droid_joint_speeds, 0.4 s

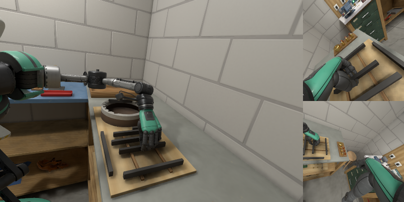R joints 153 40 -84 106 103 -101 67, 422 -87 1193, 0 0 -100, 100 0 0, 96, tips 15 -12 123, 21 106 124, 4 106 125, -13 107 122, -28 104 102. L joints 98 57 -76 83 101 -64 -27, 628 244 890, 0 0 -100, -65 76 0, 11, tips 15 -34 124, 21 -61 125, 4 -58 126, -13 -58 121, -28 -58 109. Torso joints 152. Camera 749 -211 1239, -23 91 -33, 94 30 15

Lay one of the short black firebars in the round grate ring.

[0.00, 0.00, 0.00, 0.00, 0.00, 0.00, 0.00, 0.00, 0.000, 0.000, 0.000, 0.000, 0.000, 0.000, 0.000, 0.000, 0.000, 0.000, 0.000, 0.000, 0.000, 0.000, 0.000, 0.00, 0.00, 0.00, 0.00, 0.00, 0.00, 0.00, 1.00, 0.005, -0.030, -0.012, 0.000, 0.026, -0.005, 0.000, 0.000, -0.003, 0.002, 0.009, -0.001, 0.000, 0.000, 0.000, 0.000]
